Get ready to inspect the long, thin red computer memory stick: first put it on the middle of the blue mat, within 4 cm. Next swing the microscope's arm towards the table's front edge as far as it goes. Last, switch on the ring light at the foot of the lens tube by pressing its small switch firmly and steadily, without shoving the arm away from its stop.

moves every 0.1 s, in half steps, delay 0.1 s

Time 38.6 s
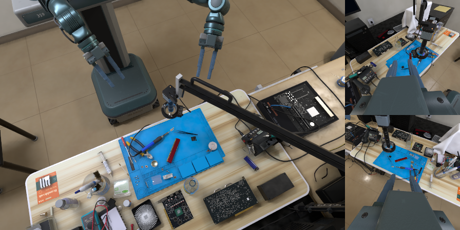C566 R444667359549572451429500429040e398622410 L523660359480561423403500525029e517622424

R496548501e502542500 L499546502e500542500
R499548502e502542500 L499546502e500542500
R499548502e502542500 L499546502e500542498
R499548502e502544500 L498546500e500544498
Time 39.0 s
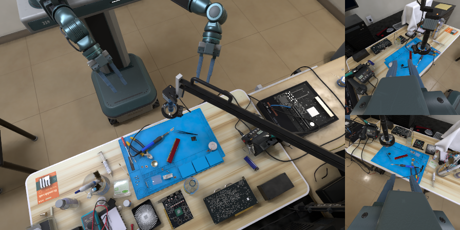C566 R444677359549572451429500429040e398632410 L523670359480560423403500525029e517632425

R498546500e500542500 L498546500e500542498
R498548500e502542500 L499548502e500542498
R498546500e502544500 L499546502e500544500
R499548502e502542500 L499546502e500542500
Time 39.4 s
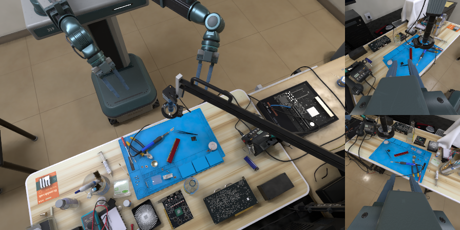C566 R444687359549572451429500429040e398642410 L523680359480560423403500525029e517642424

R499548502e502544500 L499546502e500544500
R499546502e500542500 L498544500e500542500
R498546500e500542500 L498544500e500542500
R498548500e502542500 L499546502e500542498
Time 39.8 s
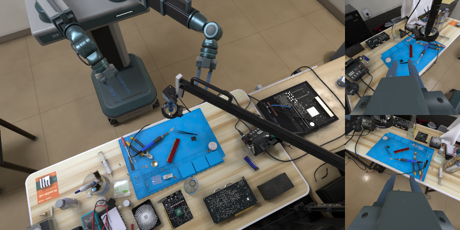C566 R444697359549572451429500429040e398652410 L523690359480560423403500525029e517652425

R498548500e502544500 L499548502e500544498
R499548502e500542500 L499546502e500542498
R499544502e500542502 L498542500e500542500
R499538502e497542505 L498536500e500542502
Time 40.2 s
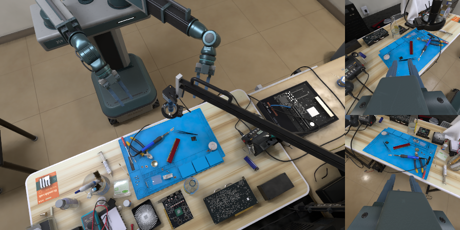C566 R444707359549572451429500429040e398662410 L523700359480560423403500525029e517662425

R498530500e497538505 L499530502e501538504
R498522500e499528502 L499522502e500528502
R499514502e500516502 L498512500e500516500
R499506502e500510502 L498506500e500510500
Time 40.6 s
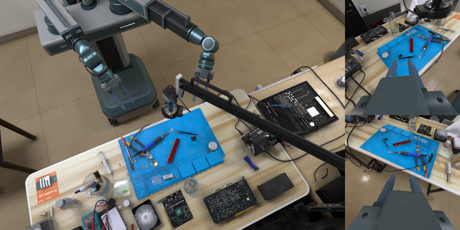C566 R444715359550571450429500429040e397670411 L523707359480559422403500525029e517670425

hold
R498498500
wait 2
L499498502
R499506502e500510502 L499506502e500510500
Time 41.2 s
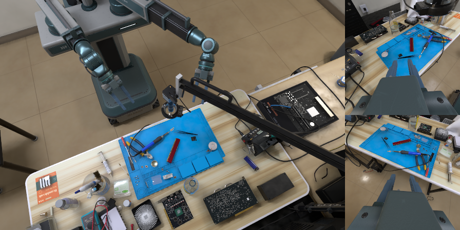C566 R444716359550571450429500429040e397671411 L523709358479559422403500525029e517671425

R499522502e500524502 L500520502e500524500
R498538500e502536500 L500536500e501536498
R498548500e503544497 L498548500e499544496
R498552500e505544497 L498552500e499544496
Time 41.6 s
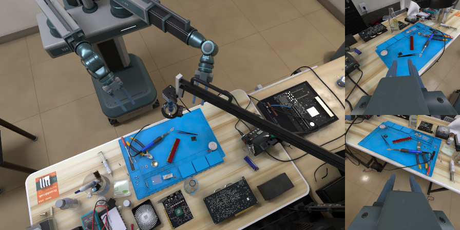C566 R444721359550571450429500429040e397676411 L523713359480559422403500525029e517676425

R500552502e505544497 L499552502e499544496
R500550502e504542499 L499548502e500542498
R498548500e502542500 L498546500e500542498
R496548501e500542500 L498546500e500542498
